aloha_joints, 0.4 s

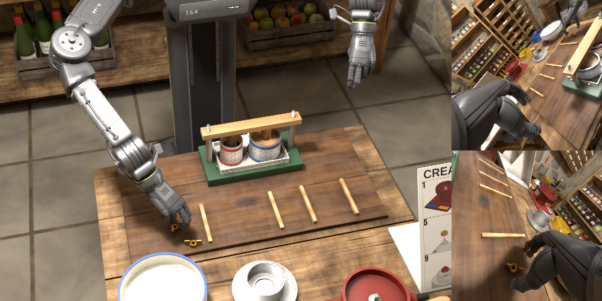R joints 83 41 -110 70 109 -30 -25, 627 -210 62, 0 -1 -100, 73 68 -1, 52, tips 12 5 105, 19 75 106, 5 64 104, -8 34 55, -18 33 50. L joints 115 89 -113 133 75 -58 29, 424 294 237, 0 0 -100, -94 33 0, 44, tips 12 -11 105, 20 -68 106, 5 -68 105, -8 -34 55, -18 -33 49. Torso joints 684. Base. Camera 1569 -291 1258, -68 15 -72, 22 98 0
[2.008, 1.556, -1.966, 2.315, 1.310, -1.017, 0.500, 0.54, 0.012, -0.011, 0.105, 0.020, -0.068, 0.106, 0.005, -0.068, 0.105, -0.008, -0.034, 0.055, -0.018, -0.033, 0.049, 1.442, 0.710, -1.914, 1.219, 1.901, -0.524, -0.428, 0.65, 0.012, 0.005, 0.105, 0.019, 0.075, 0.106, 0.005, 0.064, 0.104, -0.008, 0.034, 0.055, -0.018, 0.033, 0.050, 0.684, 0.000, 0.000, 0.000]

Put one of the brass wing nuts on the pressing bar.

[2.008, 1.556, -1.966, 2.315, 1.310, -1.017, 0.500, 0.55, 0.012, -0.011, 0.105, 0.020, -0.068, 0.105, 0.005, -0.068, 0.105, -0.008, -0.034, 0.056, -0.018, -0.033, 0.049, 1.442, 0.710, -1.914, 1.219, 1.901, -0.524, -0.428, 0.72, 0.012, -0.010, 0.103, 0.013, 0.089, 0.103, 0.005, 0.036, 0.066, -0.008, 0.034, 0.055, -0.018, 0.033, 0.049, 0.684, 0.000, 0.000, 0.000]
